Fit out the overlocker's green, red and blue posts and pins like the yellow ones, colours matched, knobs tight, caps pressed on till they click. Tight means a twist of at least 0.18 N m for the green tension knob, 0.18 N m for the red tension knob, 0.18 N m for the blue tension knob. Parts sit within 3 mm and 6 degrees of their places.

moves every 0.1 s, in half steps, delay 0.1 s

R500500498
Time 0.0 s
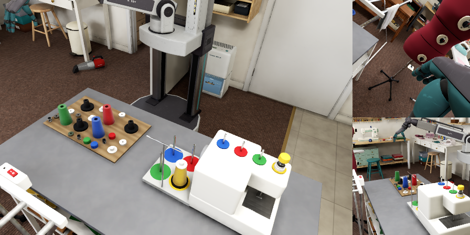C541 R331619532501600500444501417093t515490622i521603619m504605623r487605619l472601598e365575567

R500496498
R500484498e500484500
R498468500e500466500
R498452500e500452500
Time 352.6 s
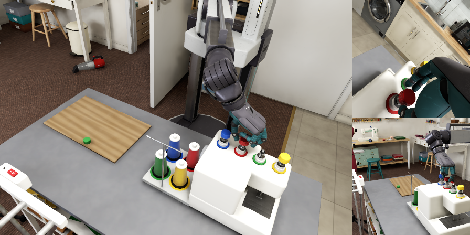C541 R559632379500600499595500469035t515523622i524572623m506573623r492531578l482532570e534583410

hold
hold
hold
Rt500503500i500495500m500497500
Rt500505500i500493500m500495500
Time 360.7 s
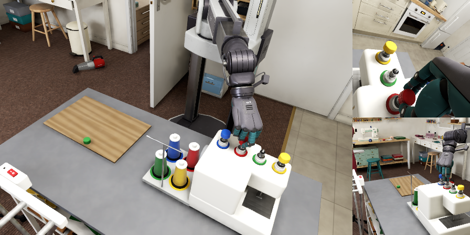C541 R558632379501600501512500401022t515526622i524563623m507563623r492529569l484530560e549583430

R496498501500608500500
R496498501500610500500t502511497r500500496l500501498
R496500501500610502500
R496500501500610502500
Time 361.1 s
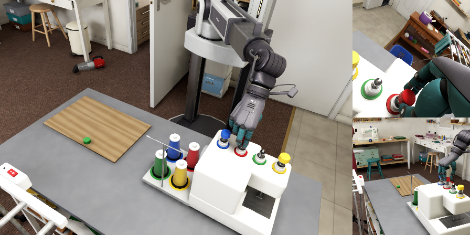C541 R558632379501600500431501428022t516525622i524562623m506562623r492528565l483531557e570583427

R498500502500610502500
R498500502502610500500t501512497m500493497r499501498
R498500500502610500500
R498500500502600500500
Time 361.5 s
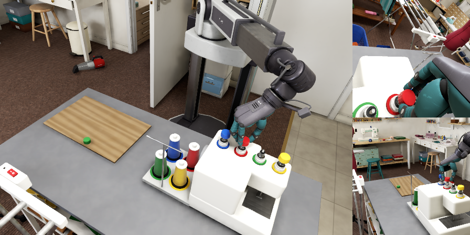C541 R557632379501600499400501499022t515525622i523562623m506562623r492529564l483531556e580583409

R498500500504584499500
R498498500504556499500
R498498500502526500500
hold
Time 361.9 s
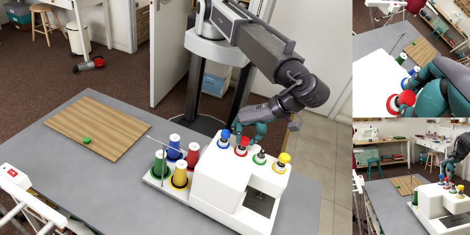C541 R558632380500600499408500539022t515525622i523562623m507562623r492529564l483531556e580583398

hold
R498500498t502508498i500498500m499495498r500500499
R498500498500496500500t501503500i500499500m500498500
R498500498500474500500t500499500i500501500m500501500r499500500
R498500498500446500500r499500500
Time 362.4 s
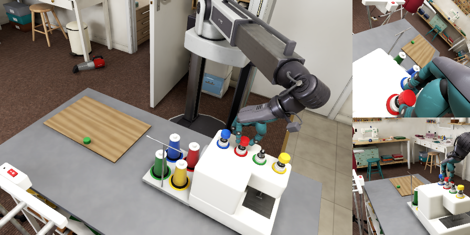C541 R558632380500600500407500537023t515524622i524562623m506563624r492529564l483531556e581583399

R498500498500420500500i500501500m500501499r500500499
R500500498500402500500t499499500i500501500m500501500r500500499
R500498500498392500500t500497500i500503500m500503500
R500498500498390500500t500495500i500512501m500508500r500500503l500499504
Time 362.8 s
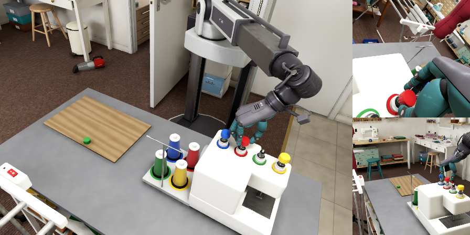C541 R558632379501600501401501488026t515523622i524564623m506565623r492529565l483531557e580583411

R500498500498390500500t500497500i500509500m500509500r500501507l499500505
R500500498498392500500t500500499m500506500r500501505l500500506
R500500500496392499500t500502500i500500499m500502500l500500506
R498498500498392498500t500503500r499502507l500501509
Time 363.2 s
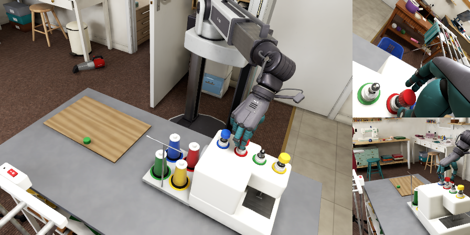C541 R558632379500600501447501415038t515520622i524573623m506573623r492530570l482531562e565583430

R496498501498392498500r500501503l500500505
R498498498498392498500r500501503l500501504
R498498500498392498500r500500502l500501502
R498498500498390498500
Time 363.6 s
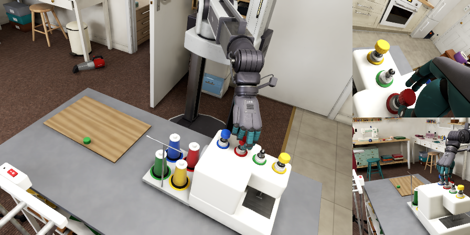C541 R559632379499600501523501403036t515522622i524572623m506573623r492531576l482531568e548583429

R498500500500390498500l500501502
R498500500500394498500
R498500500502408498500
R498498500502428498500
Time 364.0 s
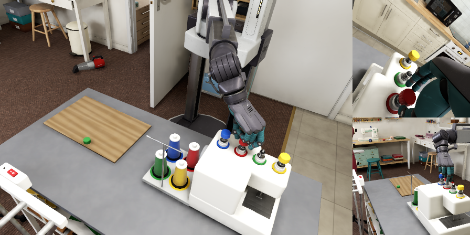C541 R559632379499600499584500446035t515522622i524572623m506573623r491531578l482532570e536583414

R498498500502458498500
hold
hold
hold
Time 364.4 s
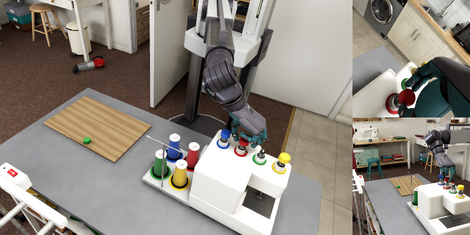C541 R559632379500600500595500469035t515522622i524572623m506573623r491531578l482532570e534583409

hold
Rt500503500i500497500m500495499
Rt500505500i500496500m500494499
Ri500496500m500494500
Rt500499500i500496500m500495500
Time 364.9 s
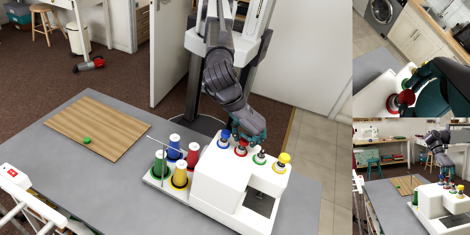C541 R559632379500600500595500469028t515525622i524569623m506568623r491531578l482532570e534583409

Rt500499500i500496500m500496500
Ri500496500m500495500
Ri500496500m500495500
Ri500496500m500501500
